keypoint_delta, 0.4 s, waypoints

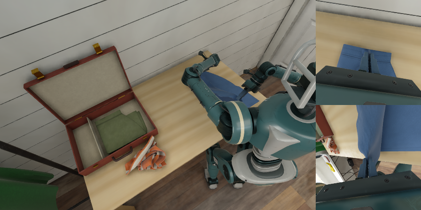R 406 832 557, -50 82 -28, 71 57 40, 4. L 215 925 907, -38 81 45, 86 13 49, 4. Base. Camera 1006, -8 84 54, 100 9 0

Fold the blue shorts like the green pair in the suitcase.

R480500488497497498503503502 L478500488496499498504501502 B512479501
